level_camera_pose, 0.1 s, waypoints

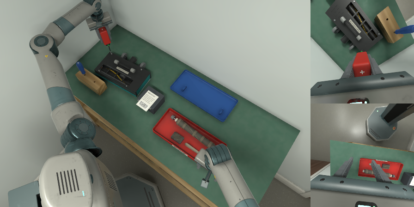R 147 1035 186, 0 100 0, -79 0 62, 72. L -368 1086 972, 0 100 0, -92 0 -40, 42. Base. Camera 1297, -6 89 44, 100 7 0
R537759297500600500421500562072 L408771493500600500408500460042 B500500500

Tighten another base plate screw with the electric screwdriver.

L408774493500600500408500460032
